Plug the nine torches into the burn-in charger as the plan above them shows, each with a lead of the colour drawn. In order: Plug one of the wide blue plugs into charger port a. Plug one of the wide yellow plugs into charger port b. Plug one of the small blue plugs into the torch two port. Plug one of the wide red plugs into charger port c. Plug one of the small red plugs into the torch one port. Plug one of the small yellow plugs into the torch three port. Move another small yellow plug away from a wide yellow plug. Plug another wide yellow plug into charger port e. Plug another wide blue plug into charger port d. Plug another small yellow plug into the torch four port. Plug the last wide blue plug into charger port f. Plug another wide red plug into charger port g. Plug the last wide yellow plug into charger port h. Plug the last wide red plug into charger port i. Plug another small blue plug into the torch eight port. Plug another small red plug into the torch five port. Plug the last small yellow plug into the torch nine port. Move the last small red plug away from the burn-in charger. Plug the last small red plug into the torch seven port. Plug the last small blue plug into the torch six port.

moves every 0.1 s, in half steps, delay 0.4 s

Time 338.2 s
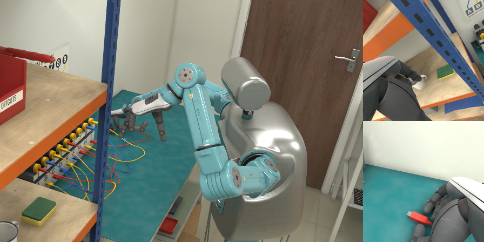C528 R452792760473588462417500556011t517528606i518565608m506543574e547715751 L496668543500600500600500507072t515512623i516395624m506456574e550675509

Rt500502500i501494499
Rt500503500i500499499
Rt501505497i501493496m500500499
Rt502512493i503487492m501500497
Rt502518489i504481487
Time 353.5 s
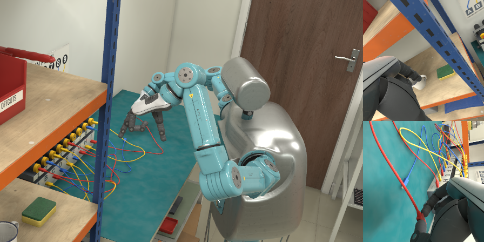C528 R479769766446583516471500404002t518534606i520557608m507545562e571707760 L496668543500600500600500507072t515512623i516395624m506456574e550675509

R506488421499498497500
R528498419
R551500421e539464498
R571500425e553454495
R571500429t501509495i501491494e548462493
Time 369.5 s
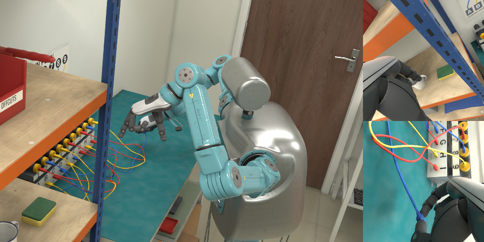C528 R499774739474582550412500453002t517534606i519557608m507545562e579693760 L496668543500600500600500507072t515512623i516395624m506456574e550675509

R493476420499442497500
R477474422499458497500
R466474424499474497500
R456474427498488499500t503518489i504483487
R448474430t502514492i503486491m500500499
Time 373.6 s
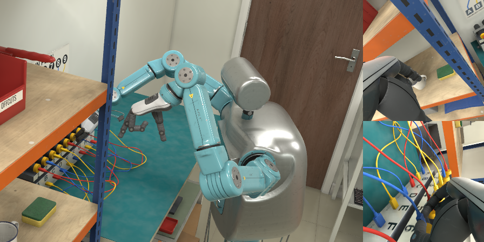C528 R433758679448584514473499404002t518534606i519557608m507545562e519681720 L496668543500600500600500507072t515512623i516395624m506456574e550675509

Rt501515492i503485490
R500500500503500499500t501518490i504483488e497500497
R498500499509500495500t502520488i505481486e495504496
R497502501510500496500i504481486
R495500502t501518490i504483488
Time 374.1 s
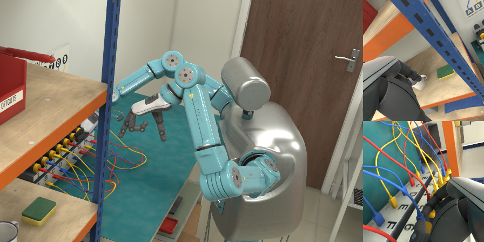C528 R432758680448584514473499404002t518534607i518556608m507545562e519681719 L496668543500600500600500507072t515512623i516395624m506456574e550675509

R494502504t501520488i504481486
R492502503
R491502505
R491502505
R491502505
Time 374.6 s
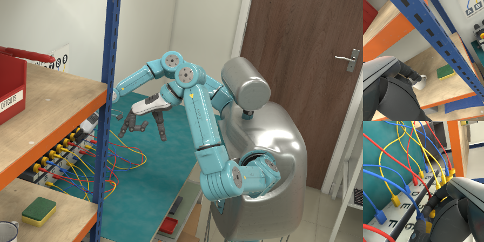C528 R432759680450585518473505404002t519534607i519556608m507545563e518681718 L496668543500600500600500507072t515512623i516395624m506456574e550675509

R491502505
R491502505
hold
hold
R489502506499502504500
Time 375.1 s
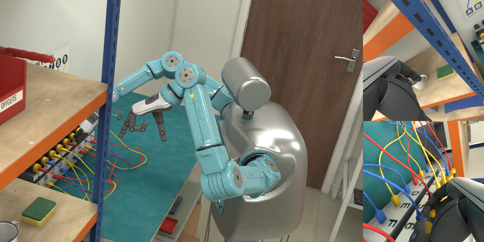C528 R432759680450585518473505404002t519534606i519556608m507545563e518682718 L496668543500600500600500507072t515512623i516395624m506456574e550675509

R488502508497502507500
R488502508497500507500
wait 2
R488502508501502503500
R486502507502502505500
hold
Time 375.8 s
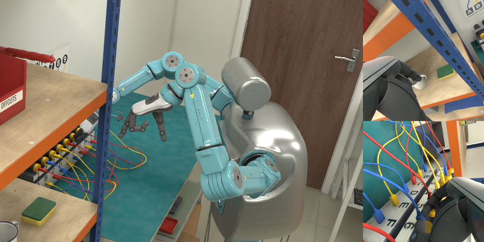C528 R431759680447583517473503404002t519534606i519556608m507545563e518683720 L496668543500600500600500507072t515512623i516395624m506456574e550675509

hold
hold
hold
hold
R493502506
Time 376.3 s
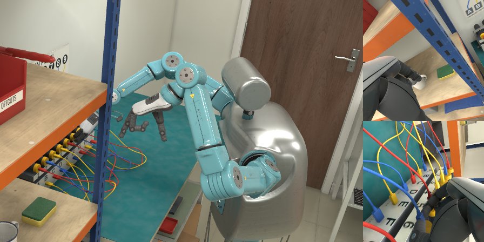C528 R431759680446582518473503404002t519534606i519556608m507545563e518683719 L496668543500600500600500507072t515512623i516395624m506456574e550675509

hold
hold
hold
hold
R493502506501500503500
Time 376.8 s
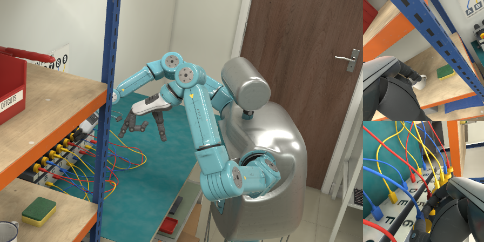C528 R430759680445582518473503404002t519534606i519556607m507545563e518683719 L496668543500600500600500507072t515512623i516395624m506456574e550675509

R491502507502500505500
R491502507500500504500
hold
hold
R488502508501500503500
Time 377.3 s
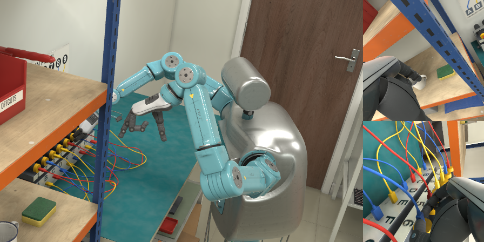C528 R430759680445582518473503404002t519534606i519556607m507545563e518683720 L496668543500600500600500507072t515512623i516395624m506456574e550675509

hold
hold
hold
R495502507
R500502504
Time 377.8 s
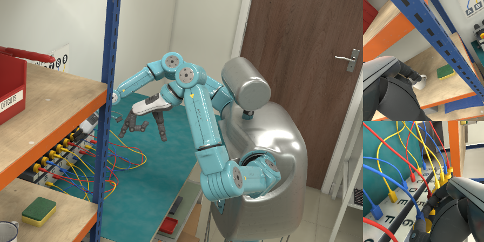C528 R430759680443580518473503404002t519534606i519556607m507545563e518683720 L496668543500600500600500507072t515512623i516395624m506456574e550675509

R500502504
R500502504
hold
hold
R500502504
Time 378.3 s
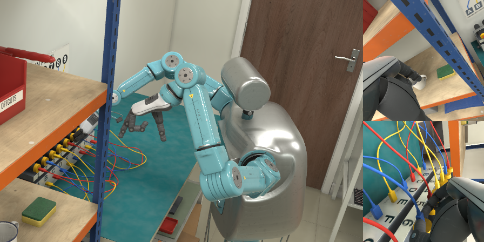C528 R430759680443580518473503404002t519534606i519556608m507545563e519683720 L496668543500600500600500507072t515512623i516395624m506456574e550675509

R503502503
hold
hold
hold
hold
R504502501
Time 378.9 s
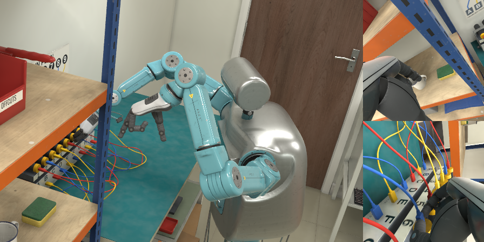C528 R430759680443580519473503404002t519534607i519557608m507545563e519682720 L496668543500600500600500507072t515512623i516395624m506456574e550675509

hold
hold
R496500505500500500500
R489500506
R487500506
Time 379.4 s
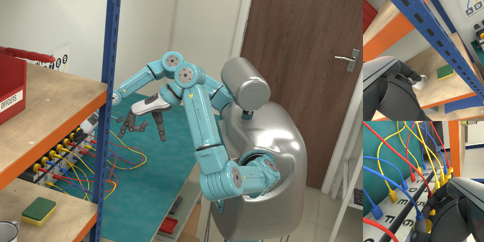C528 R430759680443580519473503404002t518534607i519557608m507545563e519682720 L496668543500600500600500507072t515512623i516395624m506456574e550675509

hold
R493502506
R499502504t499515492i502485490
Rt500505498i501494497
R499502504t500499500i500501500
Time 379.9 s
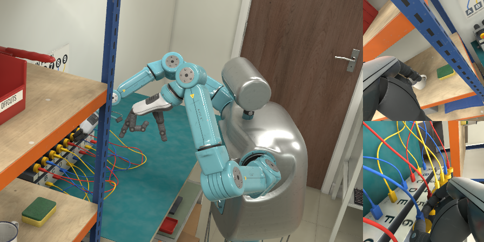C528 R430759680443580518473503404002t519534606i519557608m507545563e518683720 L497668543500600500600500507072t515512623i516395624m506456574e550675509

Rt500498500
Rt500497500i499502500
Rt500497501i500502500
Rt499495500i499507500m500499502
Rt499498500i499507499m500499505
